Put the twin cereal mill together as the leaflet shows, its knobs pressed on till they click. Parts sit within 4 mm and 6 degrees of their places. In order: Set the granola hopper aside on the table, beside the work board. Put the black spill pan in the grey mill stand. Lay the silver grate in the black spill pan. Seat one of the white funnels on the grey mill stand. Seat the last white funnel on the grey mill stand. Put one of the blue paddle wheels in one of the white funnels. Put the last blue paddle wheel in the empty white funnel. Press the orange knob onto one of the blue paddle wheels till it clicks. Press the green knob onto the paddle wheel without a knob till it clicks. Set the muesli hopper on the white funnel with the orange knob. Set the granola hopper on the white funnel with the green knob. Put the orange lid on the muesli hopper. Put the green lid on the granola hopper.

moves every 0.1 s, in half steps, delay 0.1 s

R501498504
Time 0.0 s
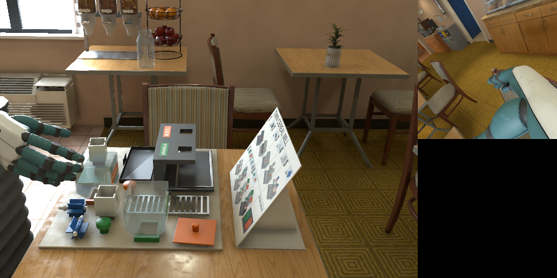C525 R442578413581542540544501410096t515488623i521606624m504606625r487607622l472604602e326601400

hold
Ri501500500r500489501l500498501
Ri502500500m501500500r500458494l502476507
Ri502500500m502500500r502437467l506446496
Rm502500500r503449447l507439468
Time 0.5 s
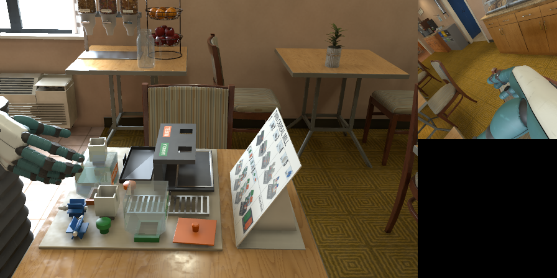C525 R442578413581542540544501410096t515488623i523605624m505606625r488563614l474577609e326601400

Rr502476456l505461455
Rr501496479l501489465
Rl500501483
Rt500501500i501499500m500499500r500501495
R504502511495496497500t500512501i500485501m500488500r500501496l501500497
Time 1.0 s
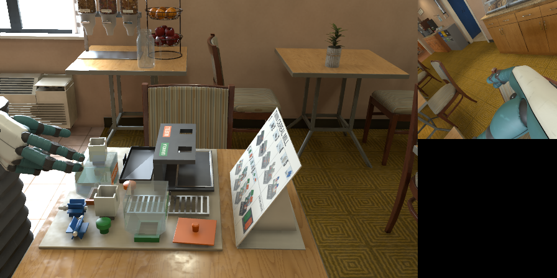C525 R442578413581542540544501410096t515488623i523605624m506606625r490539569l478539561e326601400

R507512521490490495500i500485501
R512524530485482492500t500514501i500487500m500488500
R514532535482474489500t500512500i500489500m500488500
R515536539477470489500t500513500i500488500m500488500
R513534540477470487500t500513500i500488500m500488500
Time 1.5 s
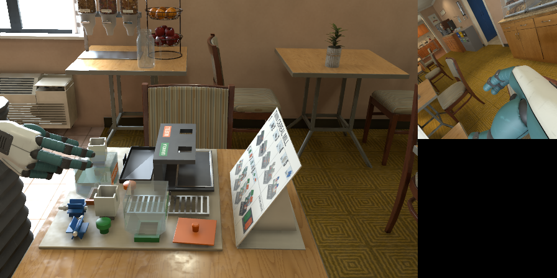C525 R445585420577542548558486420061t515508624i523583625m506586625r490540566l479539560e324609407

R512532538477472487500t500512500i500488500m500488500
R514532535477470487500t500510500i500488500m500488500
R514530535477470487500t500509500i500490500m500488500
R513528534477472489500t500509500i500495500m500495500
R511526532477472489500t500503500i500497500m500495500
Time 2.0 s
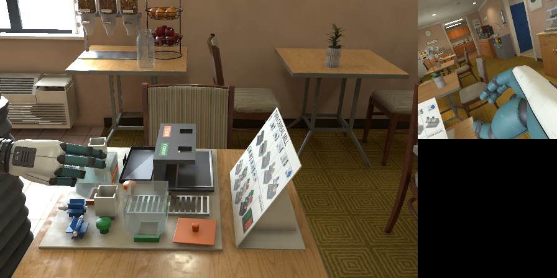C525 R448593429568545558573464442029t515524625i523567625m506569626r490540566l479539560e323614413

R512524532477470487500t500504500m500496500
R512524530477470487500t500502499i500498499m500497499
R512524530475470487500t501510497i500495498m500495498r500500497l500500498
R510524530475470489500t500503499i500498499m500498499r500500499l500500499
R510524530475470489500t500507499i500497500m500496499r500500498l500500498
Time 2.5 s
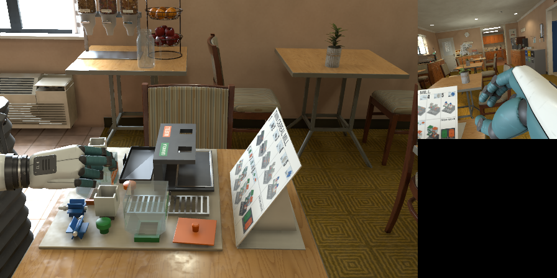C525 R450601436557551564580447472016t516532623i523562624m506564624r490540565l479539559e327613413

R510524530477470487500t501509498i499496500m500495499r500500497l500500497
R510524530477470487500l501500497
R510524530477470487500t499493502i500504501m500504502r500500502l500500502
R510522530475470487500i501506501r500500502l500500502
R510520530475470487500r500500502
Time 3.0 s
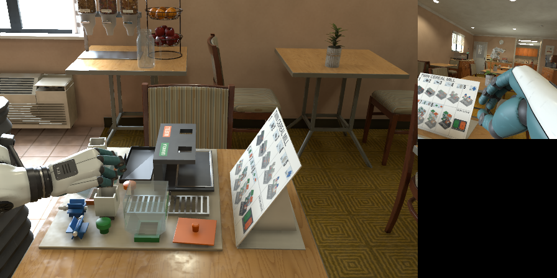C525 R453608443546559567576435504016t515532624i523563625m506564625r490540565l479539558e335612412

R508520531477470487500r500500502l500500501
R508520531477470487500
R510522530477470487500
R510522530477472489500
R511522532477472489500
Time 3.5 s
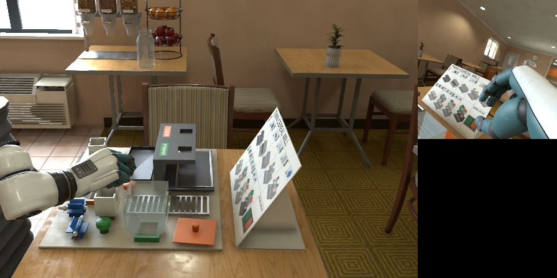C525 R455615451536567564563431537022t515528624i524565625m506565626r490540566l478539559e346613418

R509522533475470487500
R509522533475470487500
R509524533477470487500
R509524533477472489500
R509524533477472487500
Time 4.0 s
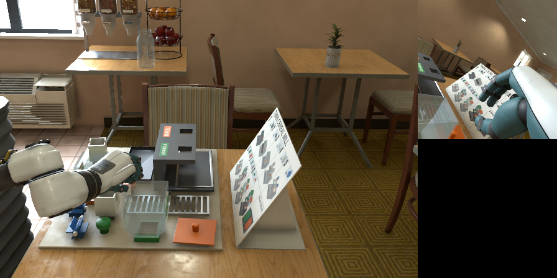C525 R458622458528577558542436564022t515528624i524565625m506565626r490540566l478539559e359612428

R509524535475472487500
R510526537475470487500
R509528539477470489500
R509530539477470489500
R509530539477472487500
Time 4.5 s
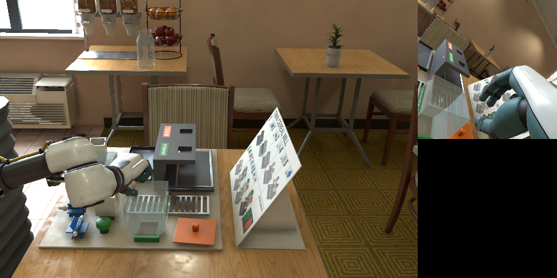C525 R460630467523585548516448584022t515528624i524565625m506565626r490540566l478539559e372609439

R511530541477472487500
R509530539477474489500
R507524535480478492500
R505518528485484492500
R504510518492490494500
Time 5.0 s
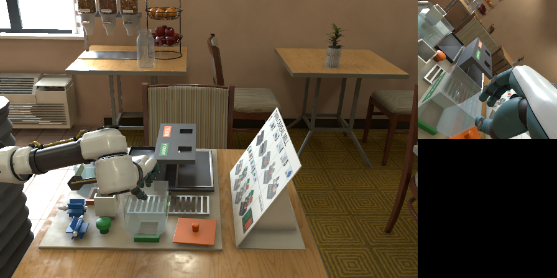C525 R463638475522590537493464593022t515528624i524565625m506565626r490540566l478539559e380604450

hold
hold
hold
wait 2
R497494503
R495492504
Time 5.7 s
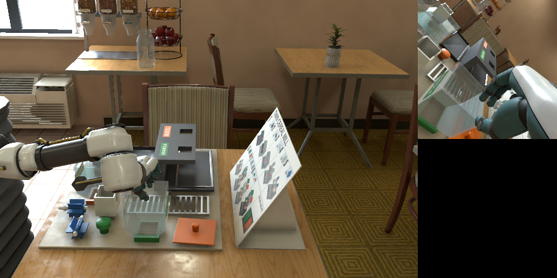C525 R463639476523590536491465593022t515528624i524565625m506565626r490540566l478539559e381604451

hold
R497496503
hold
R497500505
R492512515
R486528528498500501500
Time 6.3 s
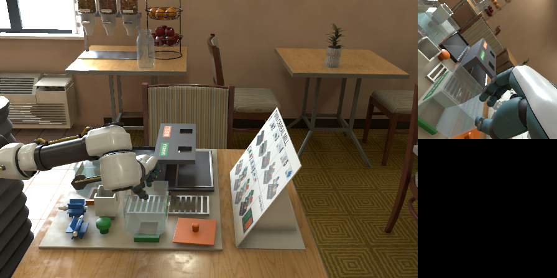C525 R463639477523590536491465593022t515528624i524565625m506565626r490540566l478539559e380605452

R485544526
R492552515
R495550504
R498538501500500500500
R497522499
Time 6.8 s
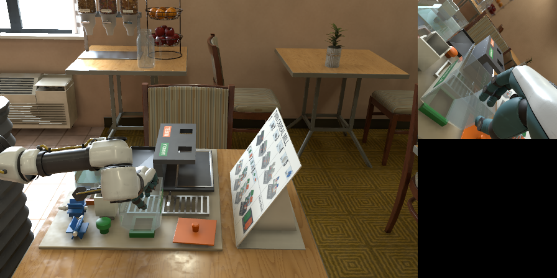C525 R461650481523590536491465593022t515528624i524566625m506565625r490540566l478539559e379606454

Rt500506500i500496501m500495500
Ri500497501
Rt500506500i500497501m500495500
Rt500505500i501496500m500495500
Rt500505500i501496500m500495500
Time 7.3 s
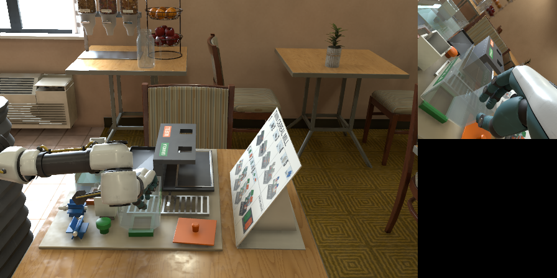C525 R461650480523590537490464593012t515534624i523564625m506559625r490540566l478539559e380606454

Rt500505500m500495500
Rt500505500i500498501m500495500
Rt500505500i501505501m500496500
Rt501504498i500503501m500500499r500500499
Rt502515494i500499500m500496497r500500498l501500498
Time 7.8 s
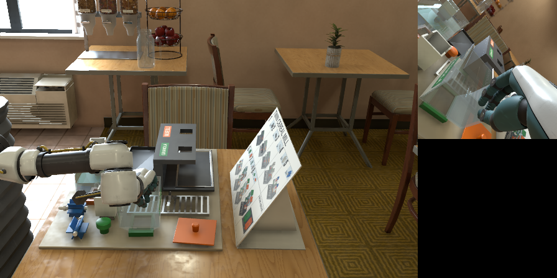C525 R461650480523590537491464593000t515541625i523557623m506551625r490540566l478539559e380606454

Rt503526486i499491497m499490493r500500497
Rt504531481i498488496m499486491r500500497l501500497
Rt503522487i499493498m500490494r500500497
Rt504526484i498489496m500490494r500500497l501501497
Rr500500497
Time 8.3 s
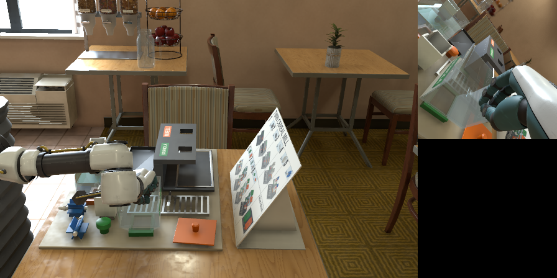C525 R461650480523590537491465593000t517549621i523556622m507547621r490540562l479539556e380606454

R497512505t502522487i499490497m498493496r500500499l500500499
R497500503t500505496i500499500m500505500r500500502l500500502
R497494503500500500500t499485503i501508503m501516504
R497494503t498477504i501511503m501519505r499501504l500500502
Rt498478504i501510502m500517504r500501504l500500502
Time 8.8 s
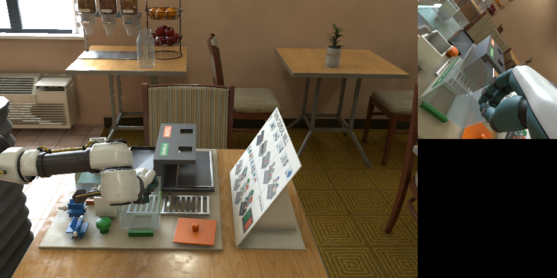C525 R461650480522590537491464593000t517544621i523561624m506555622r490540563l479540556e379607454

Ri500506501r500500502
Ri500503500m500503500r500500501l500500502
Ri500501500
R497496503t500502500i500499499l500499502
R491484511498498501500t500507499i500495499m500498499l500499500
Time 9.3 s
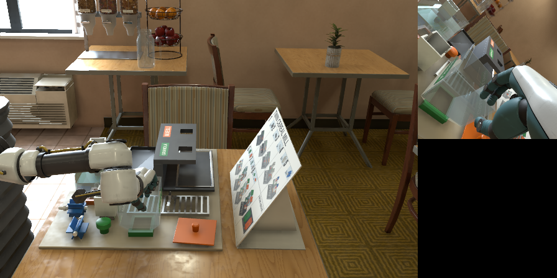C525 R461649480522590537491465593027t515526624i524570626m506567625r490540566l479540559e378607454

R482472521t501514497i499492498m500495498r500500498l500500498
R476470529500496500500t502518495i499490498m499492497r500500497l501500497
R474482530500496500500r500500497l501501497
R483508520t499489503i501503502m500503502r500500502l500500502
R492532509i501505502r500500502l500500502
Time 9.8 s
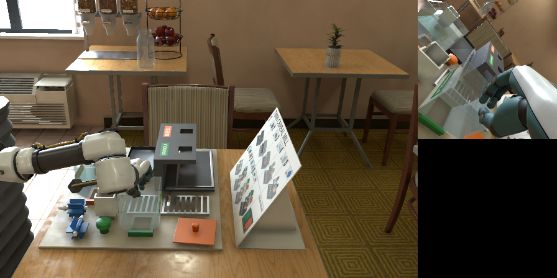C525 R456645485521591536489465593000t517545620i523560623m506560622r490540563l479539556e374611458

R497538503r500500502
R499528503r500500501l500500501
R498514501
hold
hold
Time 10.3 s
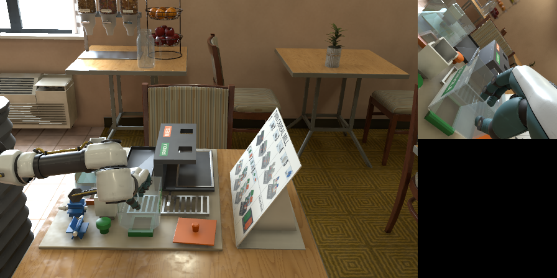C525 R456653486521591537489465593022t515528625i524565625m506565625r490540566l478539559e374611458

Rt500507500i500495500m500495500
hold
Ri500495500m500495500
R499496503t500506500i500494500m500495500
Rt500505500i500495500m500495500
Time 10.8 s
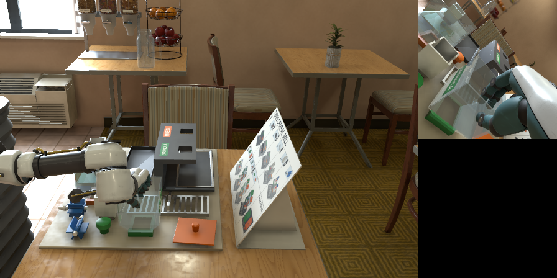C525 R456653486521591537489465593009t515535625i524559626m506559625r490540566l478539559e374611458

Rt500505500i500494500m500495500
Rt500505500i500495500m500495500
Rt500503500i500499500m500497500
Rt501515494i498492497m500494497r500500499l501500499
Rt503529485i496486493m499488492r500500497l501500497
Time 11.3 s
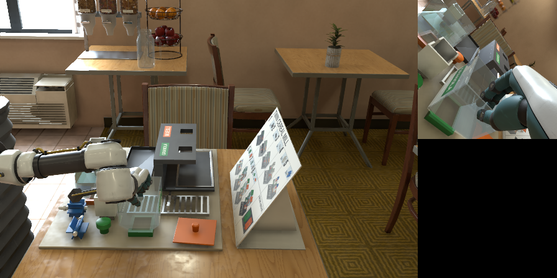C525 R456652486521591537489465593000t515540625i524555626m506555626r490540566l478539559e374611458

Rt505538478i495480490m498483489
Rt505536479r500500497
Rm498482489r500500497l501501498
Ri496480490l501501498
Rt506535480r500500497l500500498
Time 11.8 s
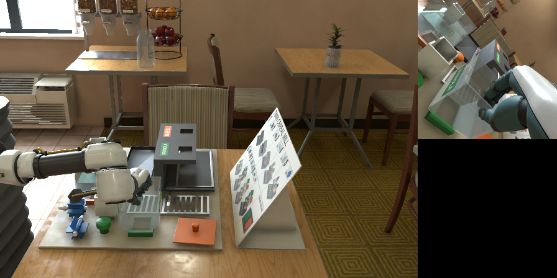C525 R456653486521591536489465593000t514543624i523554626m506555625r490540561l479540555e374611458

R499492503r500500497l500500498
R497474499
R496454489i494481491r500501498l500501498
R489458455502500499500
R483472421504500501500
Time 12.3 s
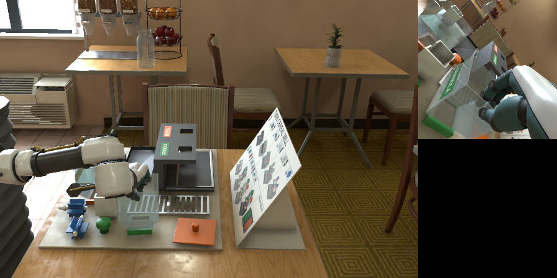C525 R455646482521591537488465593000t515542624i525553625m505555625r491540558l479541552e374611455

R478494396504502501500r499501499l500501499
R479504391504502501500
R479512397504500501500
R480510408504500499500m499480488r500501499
R485506427504500499500
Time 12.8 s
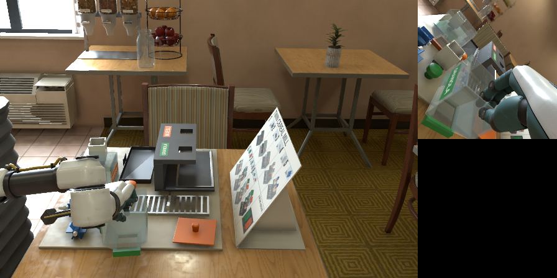C525 R450648456522589540489462592000t514542624i525553625m506555625r490541557l478542551e370609436

R488502449
R494498475
hold
hold
R497496503
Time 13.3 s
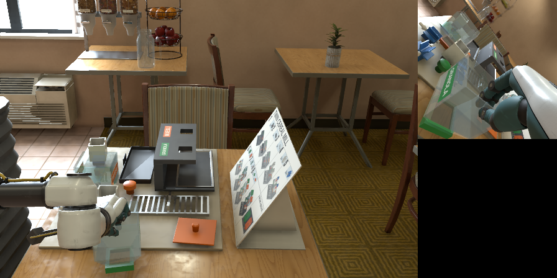C525 R449649449522589540489461591000t515542624i525553625m508556626r490542556l478542551e370607431

R497496503501502502500
R496502501503508501500
R496506501505512503500t508535480m497479487r500501499
R496512501507516502500
R497512503507518502500
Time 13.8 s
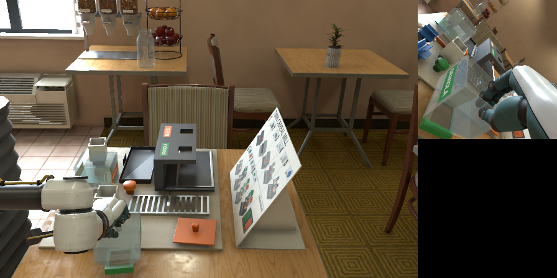C525 R449651449523588541497458591000t515542624i525553625m507556626r490543556l478542551e367609430

R497512503505516503500
R495506504505512503500
R497502503
hold
hold
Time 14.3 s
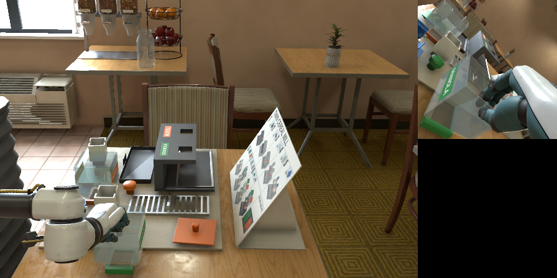C525 R449654449525587542505456590000t515542624i525553625m506556626r490543556l478542551e364611430

hold
R498504501499498498500
R500510500499496498500
R501508502
hold
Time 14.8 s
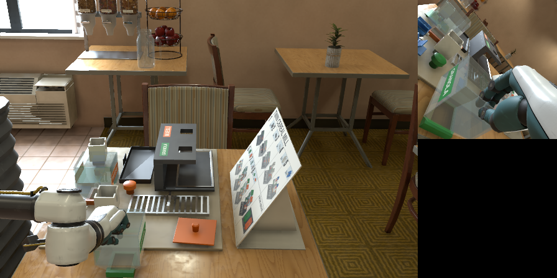C525 R449655449526587542503456590000t515542624i525553625m506556626r490543556l478542551e365610430

R497498503500498500500i493481490m498479486
hold
hold
R499498503t507527487i495486493m498483490
Rt502510497i498495498m499494497
Rt500499500i500501500m499501500
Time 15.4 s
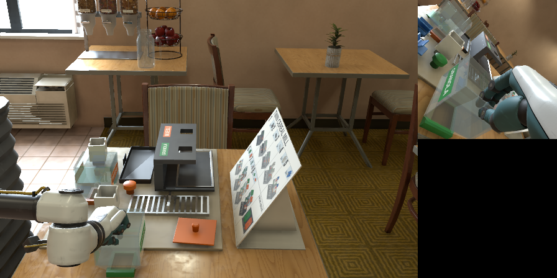C525 R449655449525587542503456590000t515542624i526553625m508556626r490543556l478542551e366610431

Rt499497500i500503500m499503500
Rt500495500i500505500m500504500
Rt500487500i501512500m500510499r500500503l500499501
Ri499511500m499510499r500499503l500498505
Rt500492500i498506500m499504499r500498507l500499504
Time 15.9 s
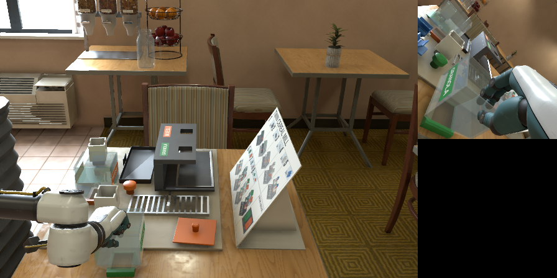C525 R449656449525587542503456590015t515533624i526562625m507564625r490543557l478541552e366610431

Rm500499500r500499503l500499503
Rr500500502l501500502
R499494503r500500502
R499480503l500500502
R496464501l500500502
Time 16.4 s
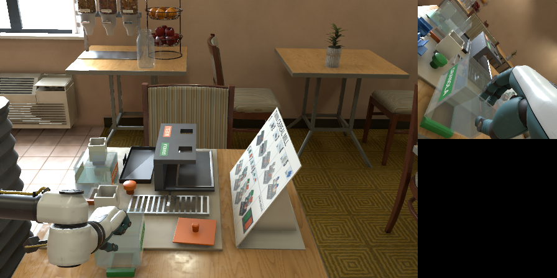C525 R449655449525587542503456590023t515528624i524566625m507565625r490541563l479540557e365610430

R491444499497500499500r500500502
R484436497494498500500r500499503l501499502
R461442485486492502500t501505499i500497499m500498499r500499501l501500501
R437460474481488506500t501500500i500499500m499500500r500500501
R427478469477488506500t501504499i500498499m500498499
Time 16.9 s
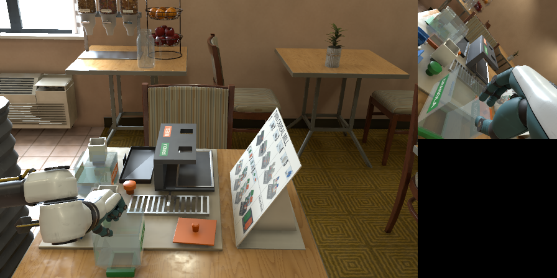C525 R444643446523590537500462593019t515530624i524564625m507565625r490540565l479539559e358611425

R432488472477488506500t501508498i499496499m500496499r500500498l500500498
R447494480483490506500t501511497i499495499m500494498r500500497
R461496485489492504500l501500497
R481496494494496502500t499493502i501504501m500503501r500500502l500500502
Rm500505502r500500502l500500502
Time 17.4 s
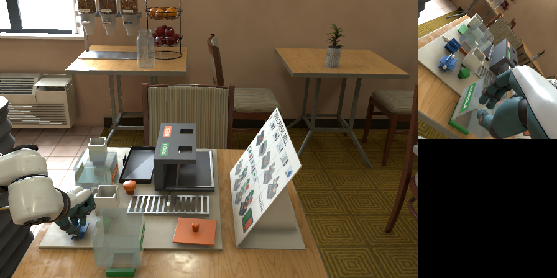C525 R429641440517596524493477597005t516540621i523559624m506559623r490540563l479539557e350612419

R499496503
Rr500500501l500500501
hold
B500502507
B500504518
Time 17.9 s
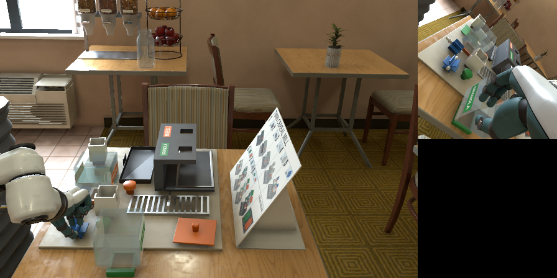C525 R429641440516596524493477597020t515530624i524564625m506564625r490540566l479539559e350612419

B501508532
B501511544
B501514556
B501516565
B501518572
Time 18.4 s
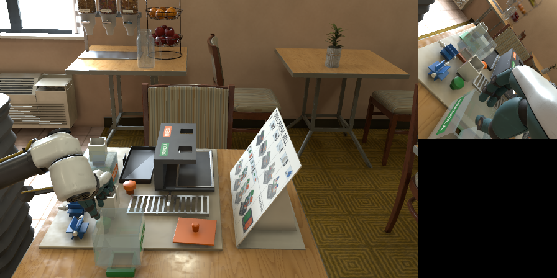C525 R440641465512596526477477594020t515530624i524564625m506564625r490540566l479539560e365612431

B500519577
B500520580
B501520580
B501520578
B501518574
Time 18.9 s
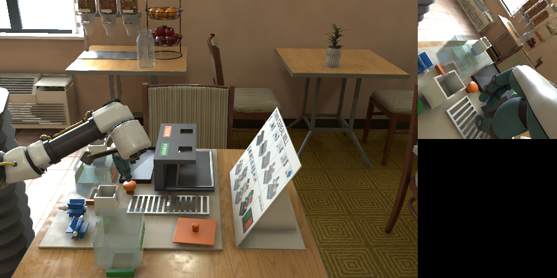C525 R447641509504596529451477584020t515530624i524564625m506564625r490540566l479539560e385612456

B500516566
B500514558
B500512546
B501509534
B501505521
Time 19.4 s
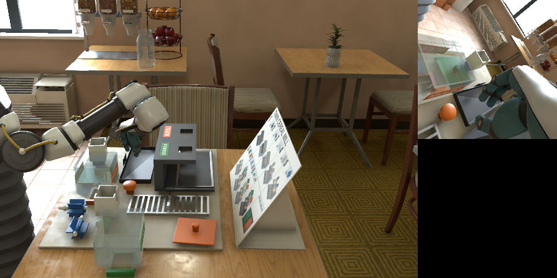C525 R445641539499596529436477574020t515530624i524564625m506564625r490540566l479539560e394612475

hold
B500500502
B501500502
B501500505
B501501507
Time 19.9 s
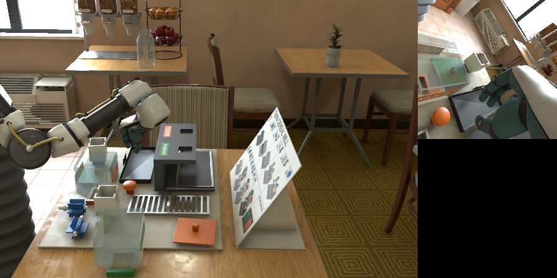C525 R445641542498596529435477572020t515530624i524564625m506564625r490540566l479539560e395612478

B502502509
B503502511
B503501513
B503501514
B503502516
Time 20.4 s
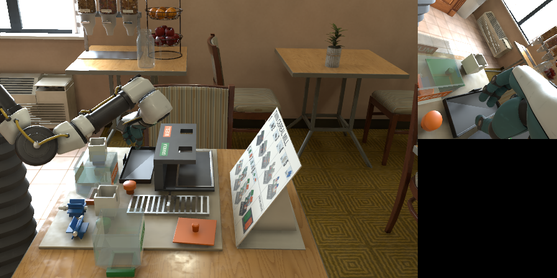C525 R445641549497596529432477569020t515530624i524564625m506564625r490540566l479539560e398612482

B503502517
B504502518
B504502517
B504503518
B504502518
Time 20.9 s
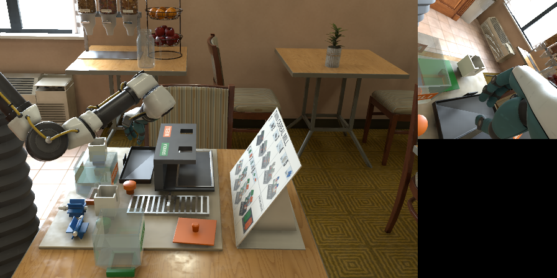C525 R444641559495596529427477565020t515530624i524564625m506564625r490540566l479539560e402612489

B504502518
B504502518
B503502517
B503502516
B503502515
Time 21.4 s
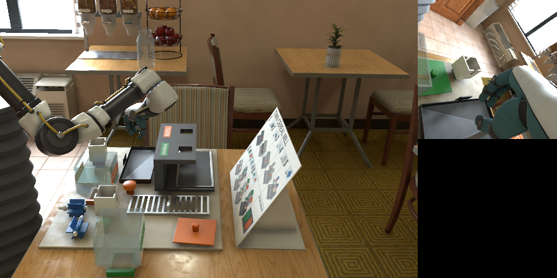C525 R443641569493596528424477560020t515530624i524564625m506564625r490540566l479539560e405612496

B503502514
B503501513
B502501511
B502501509
B501501506
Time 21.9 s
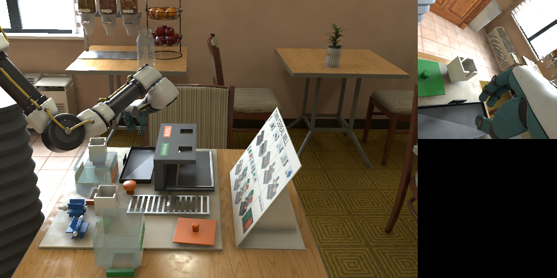C525 R442641575492596528421477557020t515530624i524564625m506564625r490540566l479539560e407612501

B501501504
B501501503
hold
hold
B500500501
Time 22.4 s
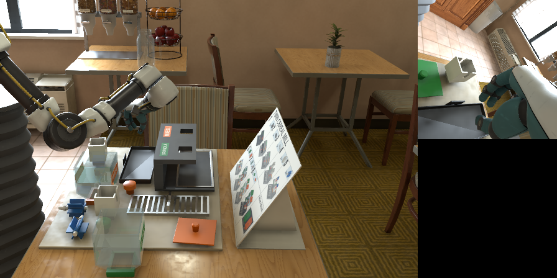C525 R442641577492596528420477556020t515530624i524564625m506564625r490540566l479539560e407612503

hold
B500500502
B501500503
B501500504
B501500504
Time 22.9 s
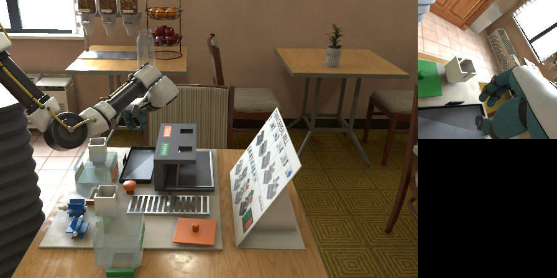C525 R441641578492596528420477555020t515530624i524564625m506564625r490540566l479539560e408612503

B501501505
B501501506
B501501506
B501501506
B502501507
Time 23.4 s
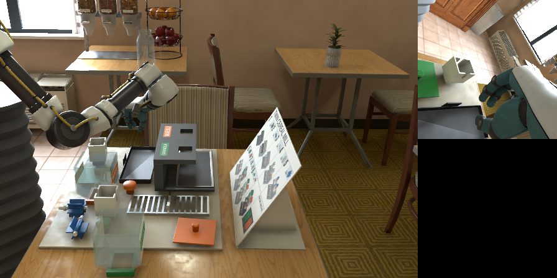C525 R441641581491596528419477554020t515530624i524564625m506564625r490540566l479539560e409612506

B502501507
B502500508
B501501508
B502501509
B502501508
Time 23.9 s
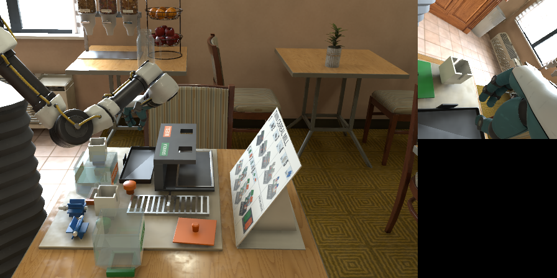C525 R440641585490596527417477552020t515530624i524564625m506564625r490540566l479539560e410612509

B502501509
B502501509
B502501509
B502501509
B502501509
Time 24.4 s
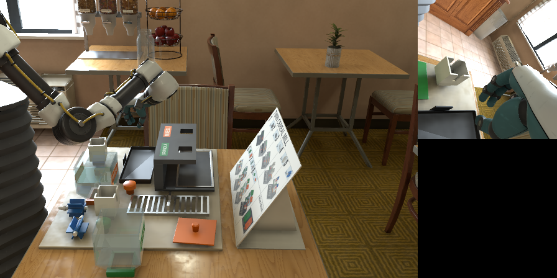C525 R438641590489596527416477549020t515530624i524564625m506564625r490540566l479539560e411612513

B502501510
B502501510
B502501510
B502501509
B502501509
